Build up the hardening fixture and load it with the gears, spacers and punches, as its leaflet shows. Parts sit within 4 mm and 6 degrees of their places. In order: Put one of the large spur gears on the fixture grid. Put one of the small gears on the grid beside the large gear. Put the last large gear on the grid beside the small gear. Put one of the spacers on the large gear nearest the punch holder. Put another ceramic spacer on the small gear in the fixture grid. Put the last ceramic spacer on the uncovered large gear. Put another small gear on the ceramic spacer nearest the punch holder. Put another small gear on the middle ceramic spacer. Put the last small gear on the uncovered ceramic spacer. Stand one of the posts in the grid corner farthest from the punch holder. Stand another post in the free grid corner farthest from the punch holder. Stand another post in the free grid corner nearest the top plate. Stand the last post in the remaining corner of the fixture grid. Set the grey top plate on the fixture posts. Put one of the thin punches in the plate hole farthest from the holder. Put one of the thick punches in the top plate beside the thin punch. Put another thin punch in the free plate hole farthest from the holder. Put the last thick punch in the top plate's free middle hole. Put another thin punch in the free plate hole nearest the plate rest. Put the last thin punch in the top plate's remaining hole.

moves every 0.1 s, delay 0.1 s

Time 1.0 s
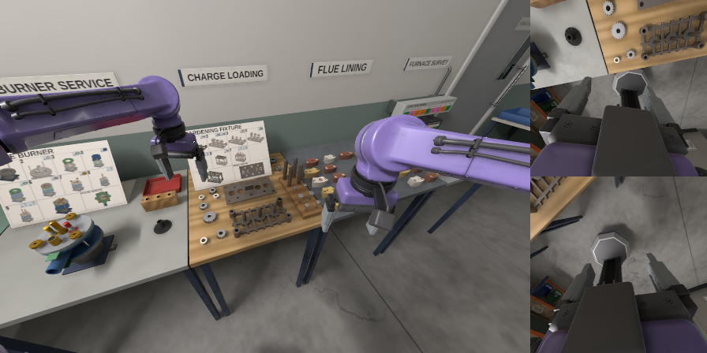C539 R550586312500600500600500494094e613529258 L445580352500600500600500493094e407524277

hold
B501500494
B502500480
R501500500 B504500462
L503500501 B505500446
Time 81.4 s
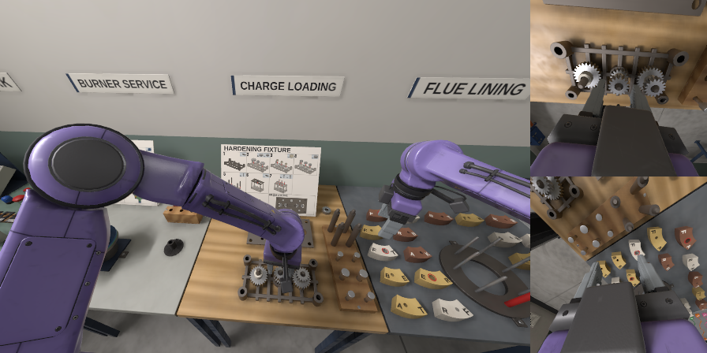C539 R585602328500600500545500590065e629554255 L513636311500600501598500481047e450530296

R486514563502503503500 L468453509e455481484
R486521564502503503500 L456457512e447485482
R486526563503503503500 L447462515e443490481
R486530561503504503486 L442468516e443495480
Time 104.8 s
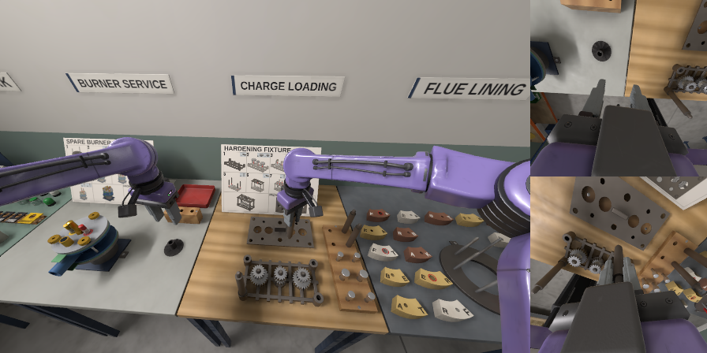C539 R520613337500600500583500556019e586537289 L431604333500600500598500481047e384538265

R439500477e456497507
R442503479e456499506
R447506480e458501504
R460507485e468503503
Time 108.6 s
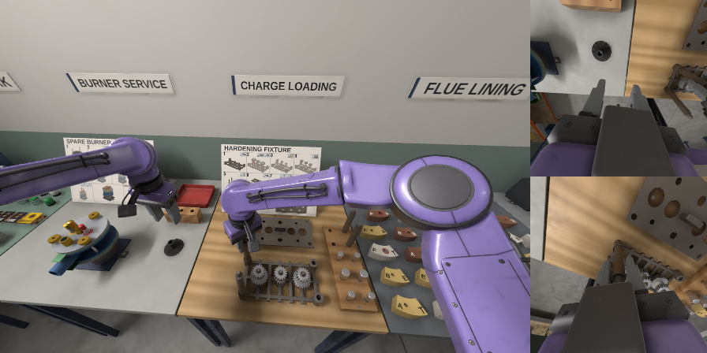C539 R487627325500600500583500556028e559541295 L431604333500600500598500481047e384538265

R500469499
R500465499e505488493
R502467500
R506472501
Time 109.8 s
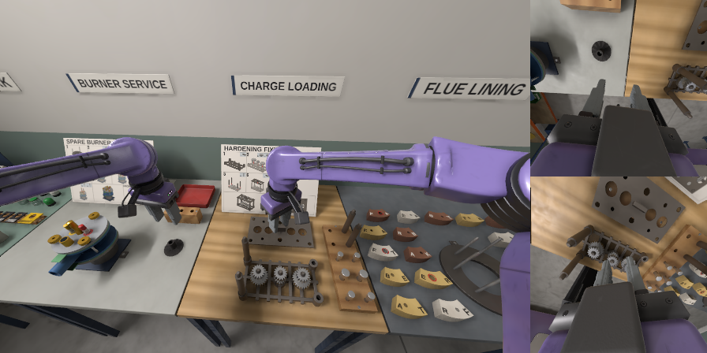C539 R515606329499600501583500556028e585532286 L431604333500600500598500481047e383539265

R567499509e545510481
R567501509e542512479
R567502510500500499500e540514478
R566503510e537516478
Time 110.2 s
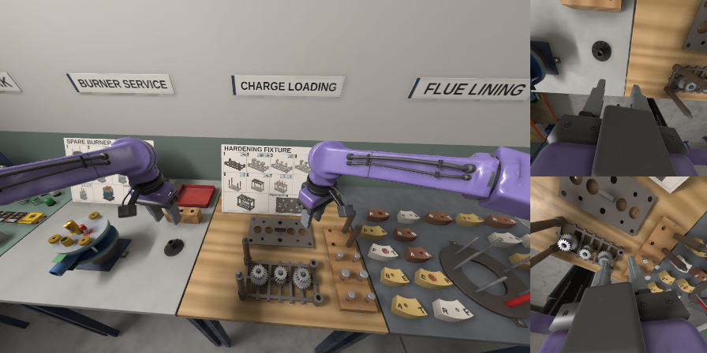C539 R539606333499600500583501556033e602536279 L431605333500600500598500481047e384539265

R566504510e534517478
R566506509e531518479
R564509509e526518481
R558511508e522518484
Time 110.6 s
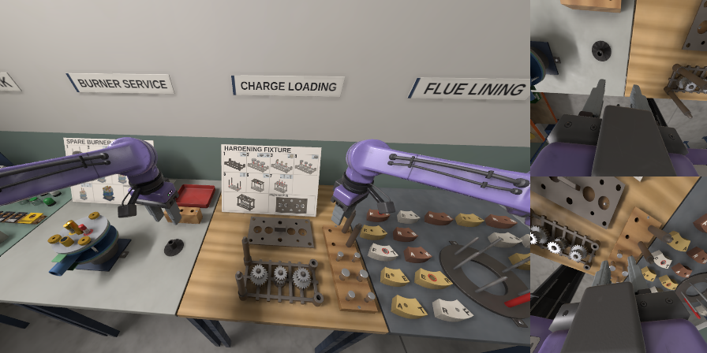C539 R562607336499600500583500556033e615542271 L431604333500600500598500481047e384539265

R543512507
R527511504
R513508502
R505505501
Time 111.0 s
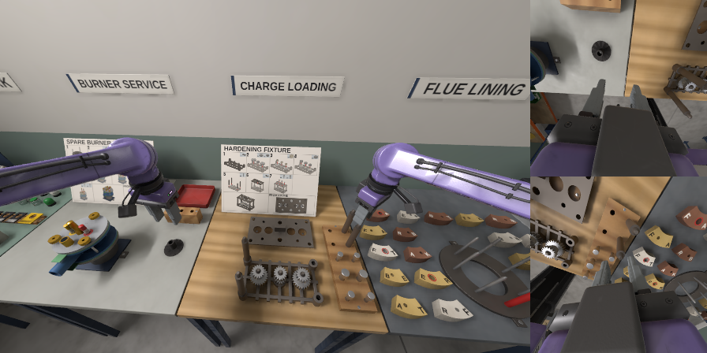C539 R578611339500600500583500556033e621548267 L431604333500600500598500481047e383539265

hold
hold
hold
R498509500
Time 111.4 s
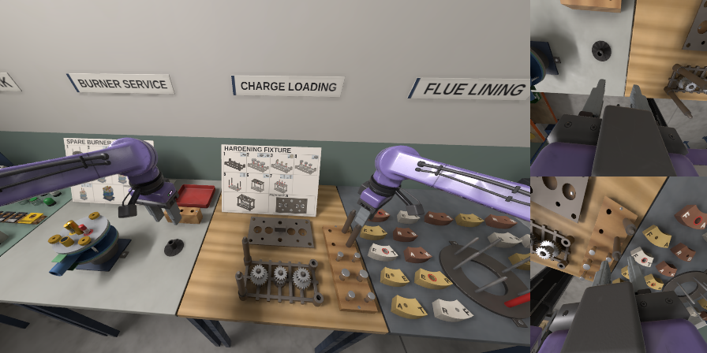C539 R580612339500600500583500556033e622548266 L431605333500600500598500481047e384539265

R497520500
R497533500
R499539500
R500536499e502514506
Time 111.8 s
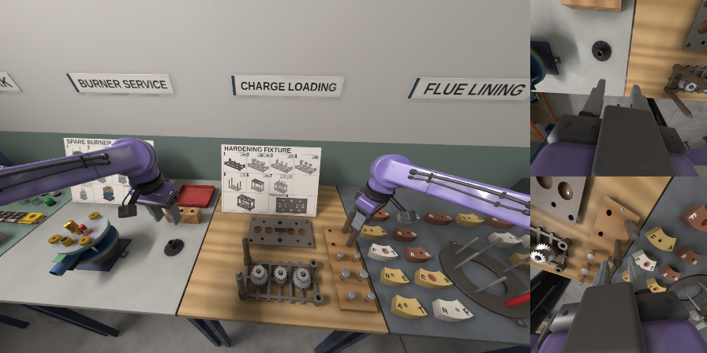C539 R579620339500600500583500556033e622550268 L431605333500600500598500481047e384539265

R500528499e502512504
R500517499
R500509500
R500503500
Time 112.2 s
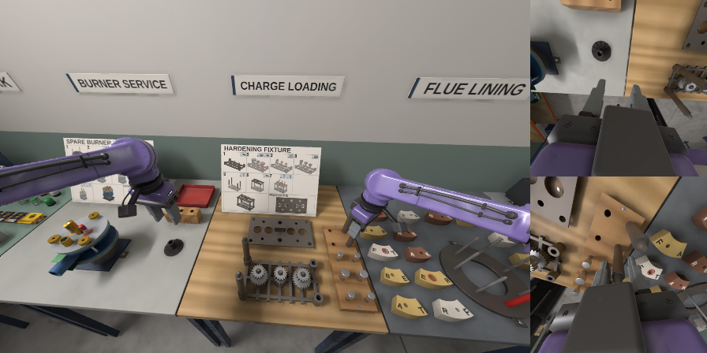C539 R579629339500600500583500556033e622554269 L431604333500600500598500481047e384539265

hold
hold
R500500500500500500467
hold
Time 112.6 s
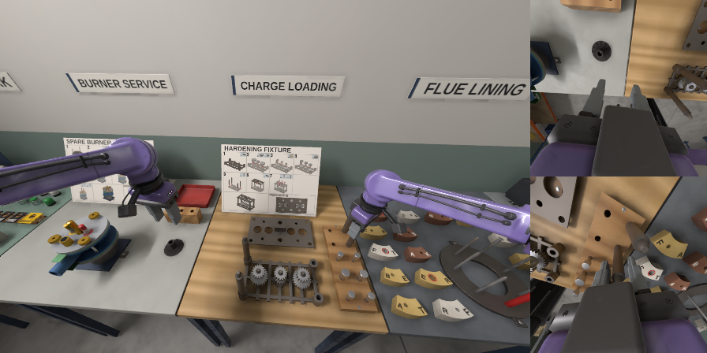C539 R579630339500600500583500556032e622554270 L431604333500600500598500481047e384539265

hold
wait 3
R500489500
R499478500
R494469497
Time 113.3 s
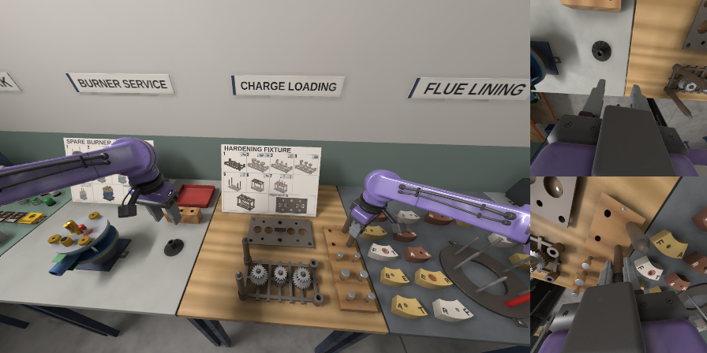C539 R579629339500600500583500556019e622554269 L431604333500600500598500481047e384539265

R486468493
R470470485e494486499
R455474479e490483503
R445480474e485481507
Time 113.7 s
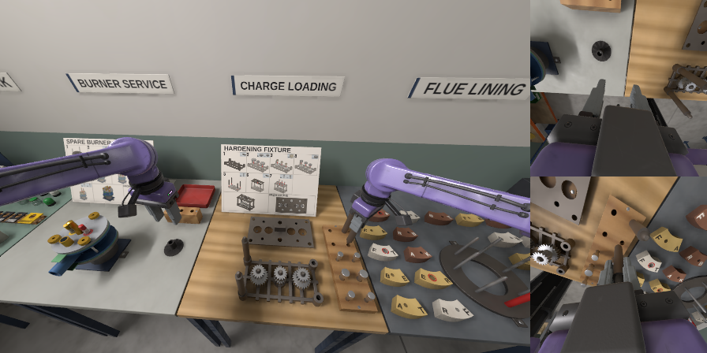C539 R575619337500600500583500556019e621549268 L431604333500600500598500481047e384539265

R441486471e481479510
R441494471e478481513
R445500473e478484514
R459506480
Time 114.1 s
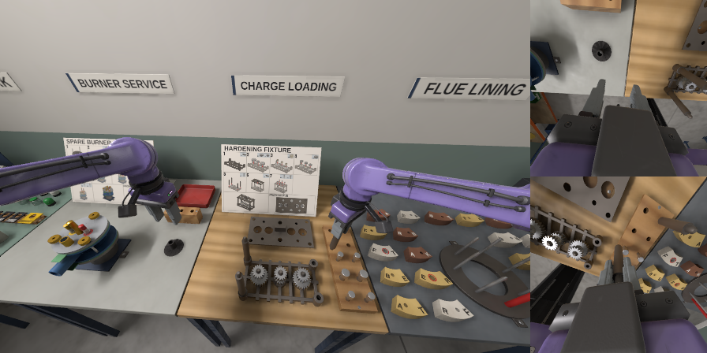C539 R555614327501600500583499556019e615542271 L431604333500600500598500481047e384539265

R475510487
R488509494
R496506497
hold
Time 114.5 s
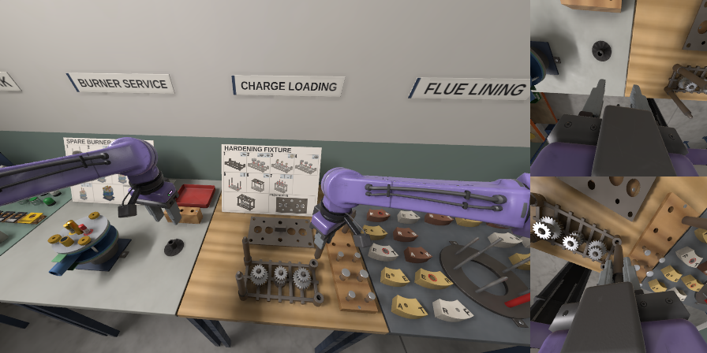C539 R543616321500600500583499556019e610539275 L432604333500600500598500481047e384539265

hold
hold
R499510500
R499520499
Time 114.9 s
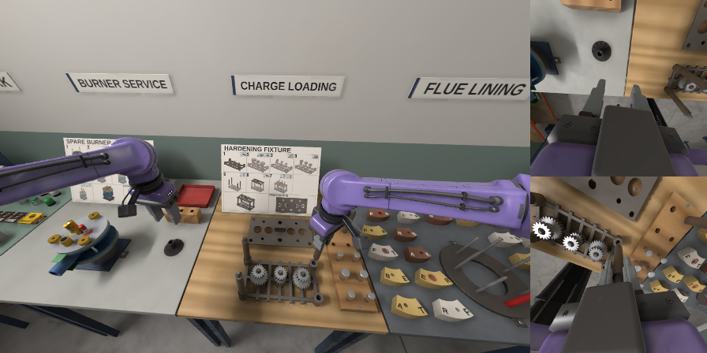C539 R543617321500600500583500556019e610539275 L431604333500600500598500481047e384539265

R500525499
R500521499e500510507
R500515499
R500510499
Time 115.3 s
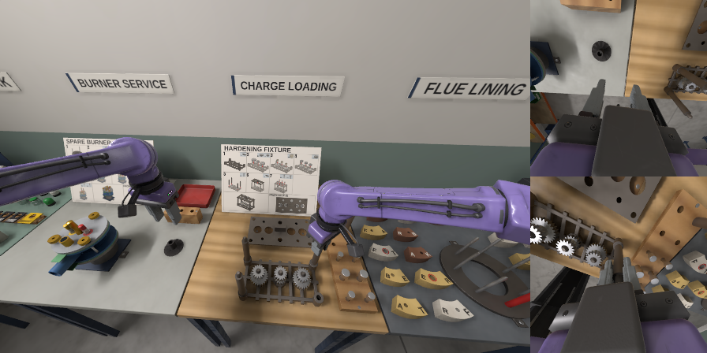C539 R543626321500600500583500556019e609542277 L431604333500600500598500481047e384538265

R500505500
hold
hold
hold
R500500500500500500510
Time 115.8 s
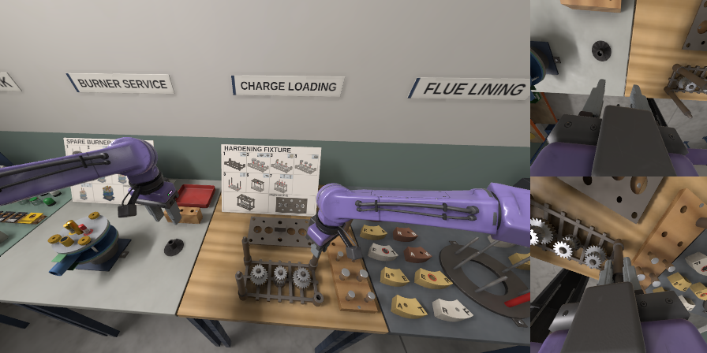C539 R543627321500600500583500556019e609543279 L431604333500600500598500481047e384539265

R500500500500500500509
hold
hold
R500495500
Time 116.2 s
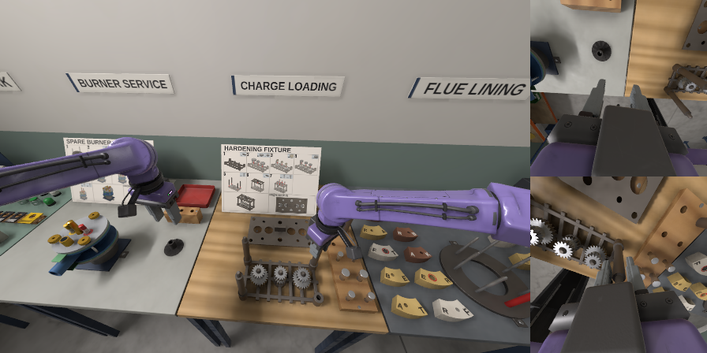C539 R543627321500600500583500556028e609543279 L431604333500600500598500481047e384539265

R500484500
R500473500
R500467500
R501464500500499500500e502489490
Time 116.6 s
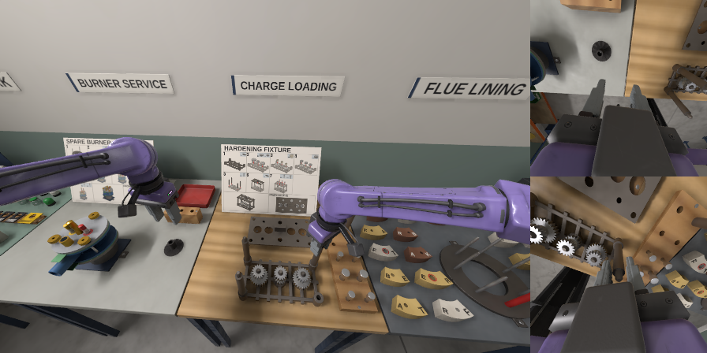C539 R543623321500600500583500556028e609541277 L431604333500600500598500481047e384538265

R502463502500498500500e503491490
R508464508501495501500
R518468516501490501500
R528475524502485502500
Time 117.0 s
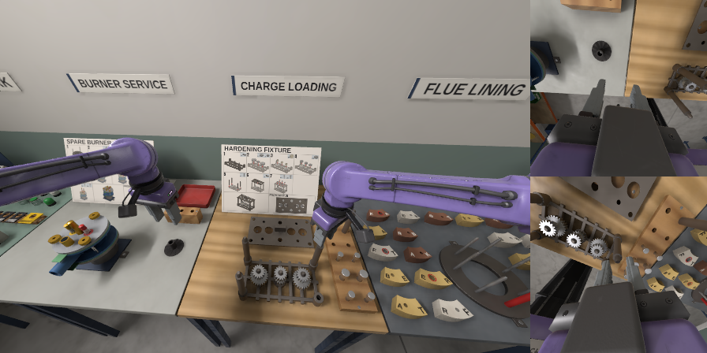C539 R544610322500600501581500558028e610538273 L431605333500600500598500481047e384539265

R537483532503481502500
R542492537503479503505
R544499539503478503500e516524499
R544504538503478503500e513526502
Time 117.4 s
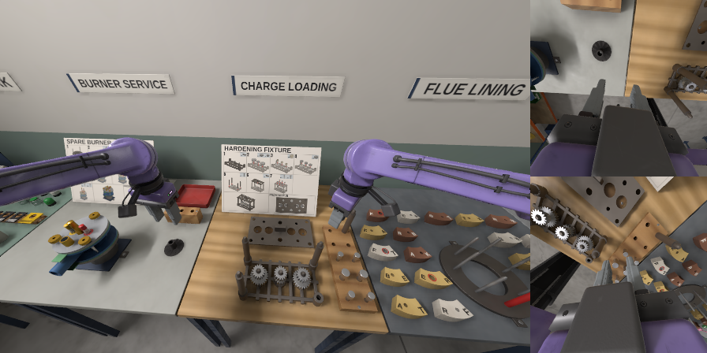C539 R555603332496600503567500574032e616542270 L431604333500600500598500481047e384539265

R544509537503478504500
R542513536503479504500
R538517533502481503500
R530519527502485502500
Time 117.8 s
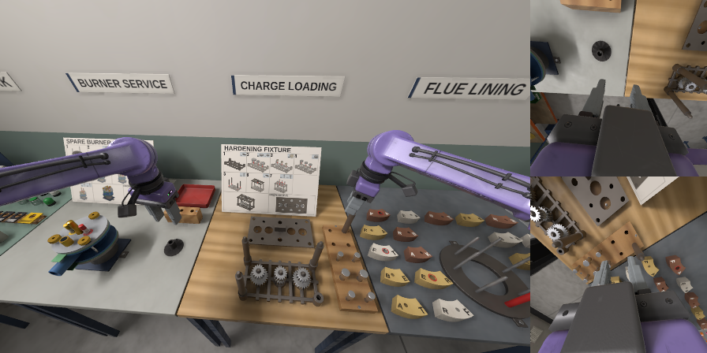C539 R571605346490599504544500590033e620550271 L431604333500600500598500481047e384539265

R520518518501491501500
R510514510501496501500
R504508504
R501503501
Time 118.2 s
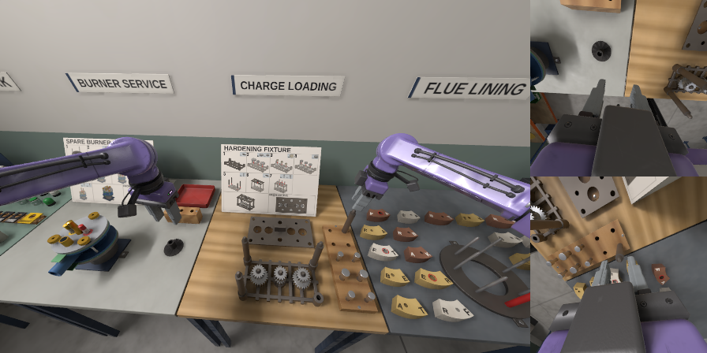C539 R579611353487599504531501595033e619555274 L431604333500600500598500481047e384538264

hold
hold
hold
hold
hold
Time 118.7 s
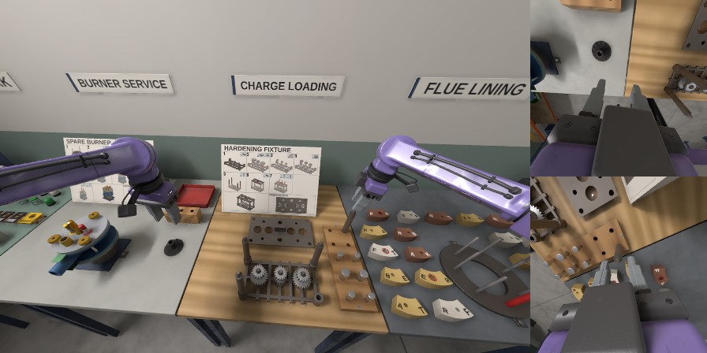C539 R580612354487599504531500595033e620555274 L431604333500600500598500481047e384538265

R499500500
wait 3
R498510499
R496520499
R496532499e501513505
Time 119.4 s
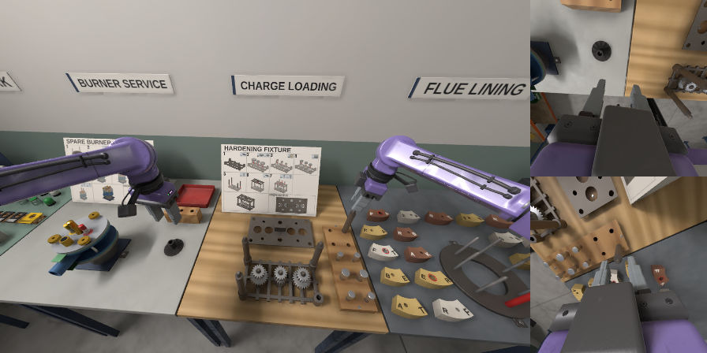C539 R579613354487599505531500595033e619555274 L431604333500600500598500481047e384538265

R498537500e502515504
R500536500e502516504
R500529500
R500519500
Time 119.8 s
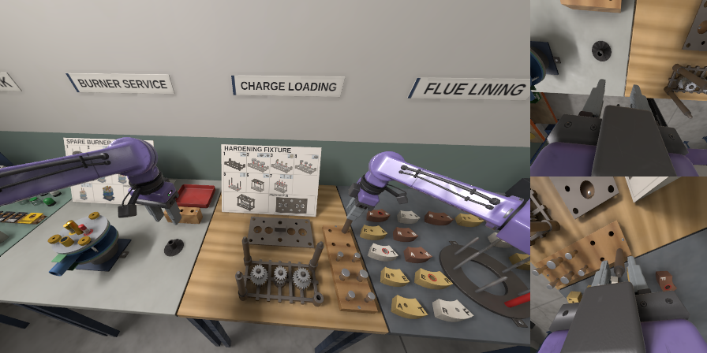C539 R578625354487599504531500595033e620560275 L431604333500600500598500481047e384539265

R500510499
R500504500
R500501500
hold
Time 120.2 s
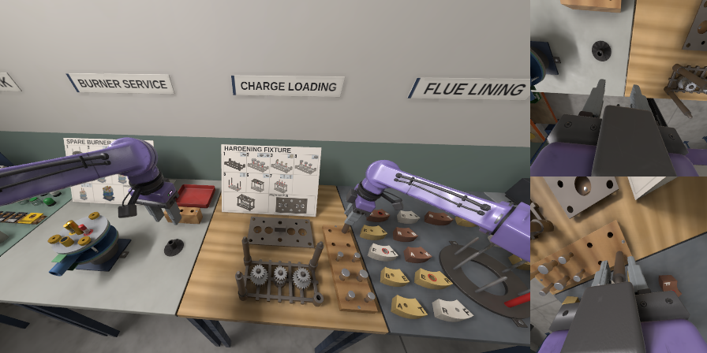C539 R578630354487599504531500595033e620562276 L431605333500600500598500481047e384539265

R500500500500499500467
hold
hold
hold
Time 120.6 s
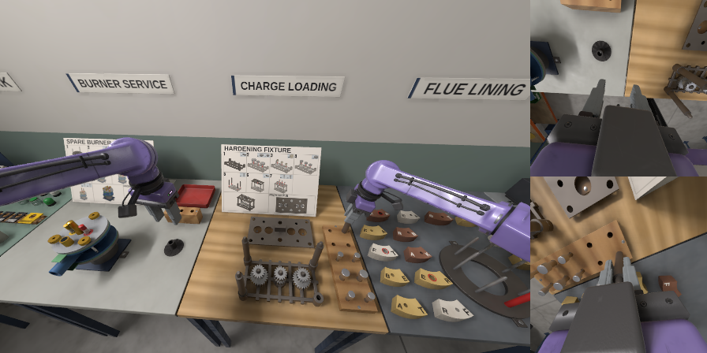C539 R578630354487599504531500595019e620562276 L431604333500600500598500481047e384539265

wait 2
R500488500
R499476499
R497461496500498500500
R493453489500494500500
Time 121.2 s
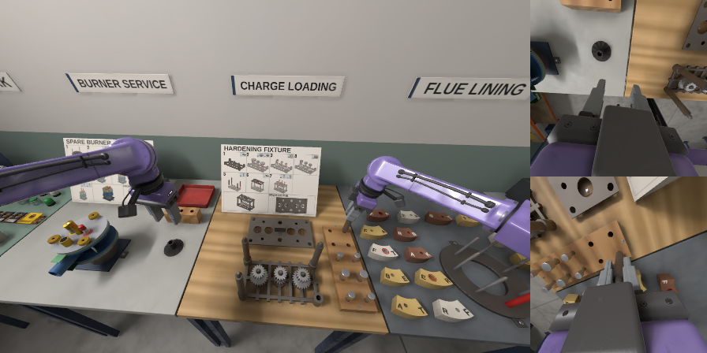C539 R578626353487599504531500595019e620561275 L431605333500600500598500481047e383539264

R486453478500487500500
R478458467500482500500e507489485
R472469457500478500500
R468478451500477500500
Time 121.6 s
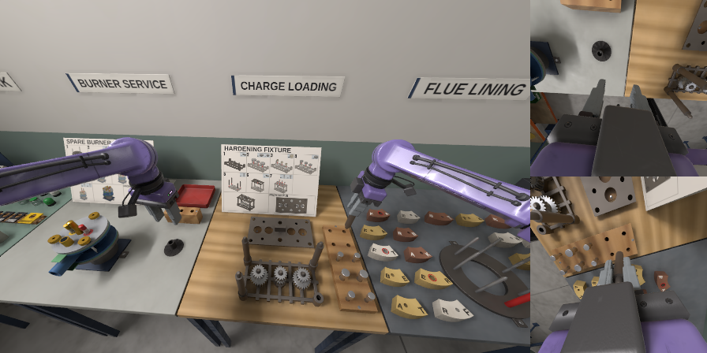C539 R573610345486599502515500599019e621555272 L431605333500600500598500481047e384539265

R466488447500476500500
R464494445499476500500
R464500444499476500500e507503490
R464504445499476501500e505503493
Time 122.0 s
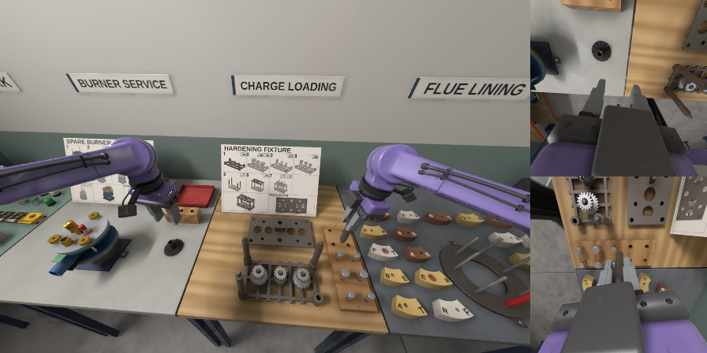C539 R561606327487599499486499599019e624554266 L431604333500600500598500481047e384539265

R465509445499476501500e503504497
R465513446499476501500
R467517448499478500500
R469520452500481500500
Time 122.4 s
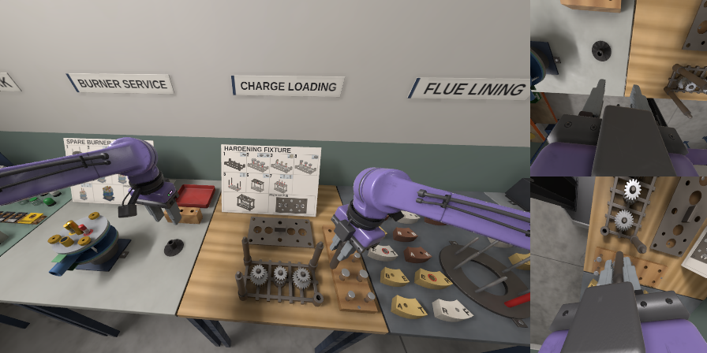C539 R548610308487599494458500591019e625555264 L431604333500600500598500481047e384539265

R477519464500486500500
R485516477
R493510489499497501500
R497506495
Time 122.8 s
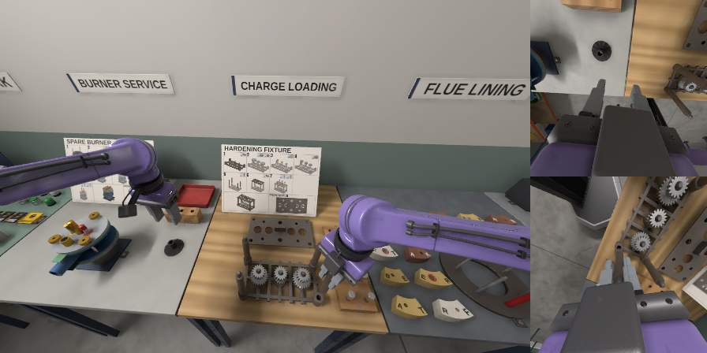C539 R541616296488599492445500583019e624555267 L431605333500600500598500481047e384539265

hold
hold
R500499500
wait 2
R500501500
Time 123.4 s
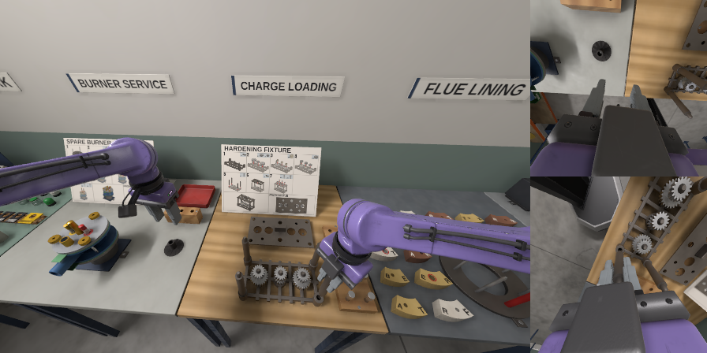C539 R540618295488599492444500583019e624555267 L431605333500600500598500481047e384539265

R500503500
R499505500
R499506500
R500506500
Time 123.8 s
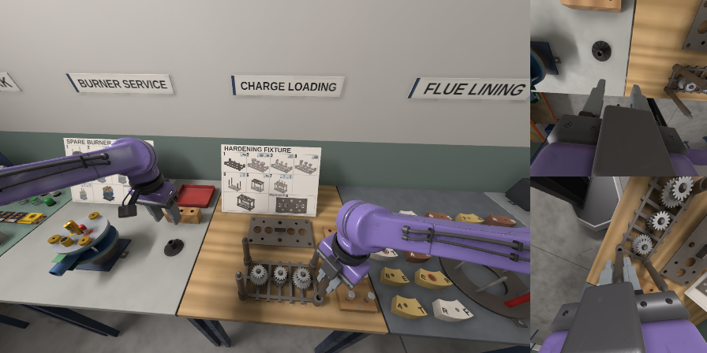C539 R540619295488599492444500583019e624556268 L431605333500600500598500481047e384539265

R500506499
R500506500
R500506500
R500506500
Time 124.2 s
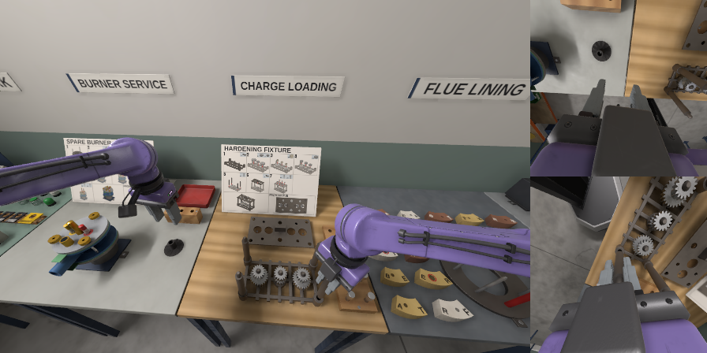C539 R540622295488599492444500583019e624557268 L431605333500600500598500481047e384539265

R500506500
R500506500
R500505499
R500505500e500506502
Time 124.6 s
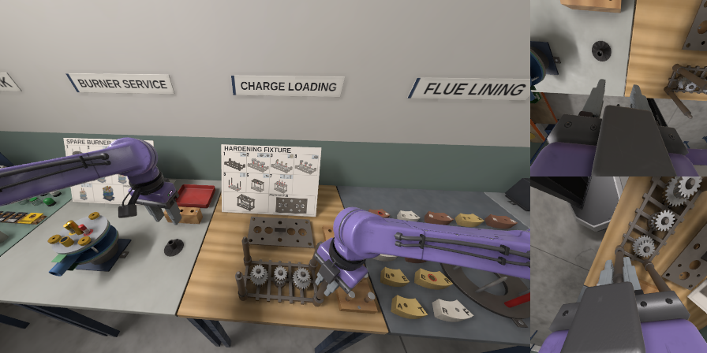C539 R540624295488599492444500583019e624558269 L431605333500600500598500481047e384539265

R500506500
R500506500
R500506500
R500504500
